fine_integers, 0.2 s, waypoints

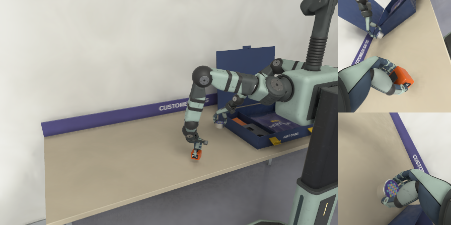R 539 114 87, 0 1 -100, 82 57 1, 50, tips 13 9 105, 18 71 105, 3 72 106, -10 66 102. L 308 418 74, -1 -1 -100, -67 75 0, 43, tips 12 -10 105, 18 -65 105, 3 -66 105, -10 -66 102. Base. Camera -697 1034 813, 84 -38 -40, -41 -91 -1
53866,11400,8724,-14495,-27841,-176,4959,1287,917,10453,1767,7114,10548,348,7158,10558,-1040,6585,10182,30807,41797,7414,11172,-29232,21,4313,1222,-969,10466,1802,-6521,10541,314,-6563,10542,-1041,-6598,10213,0,0,0

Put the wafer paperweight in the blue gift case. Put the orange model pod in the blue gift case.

53223,10761,12036,-14371,-27900,-154,3448,1289,2613,10255,1758,6228,10453,349,6562,10461,-1080,6473,10156,31046,41604,9106,11580,-29148,74,2803,1322,-3469,9966,1702,-5220,10341,314,-5863,10442,-1025,-6378,10184,-1,-1,1
